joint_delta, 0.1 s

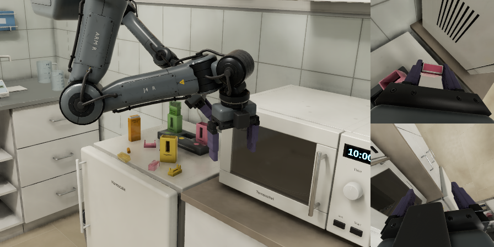R joints -22 -5 24 130 37 -108 40, 252 -389 253, 10 7 -99, -98 16 -9, 94. L joints 61 33 -112 94 -4 -32 -96, 505 46 182, 54 -41 -73, -61 -79 0, 49. Torso joints 710. Base. Camera -319 -1089 615, 50 81 -31, 85 -52 2

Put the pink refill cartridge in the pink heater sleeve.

R500501499500500500501500 L494533547554464384587495 B500500500
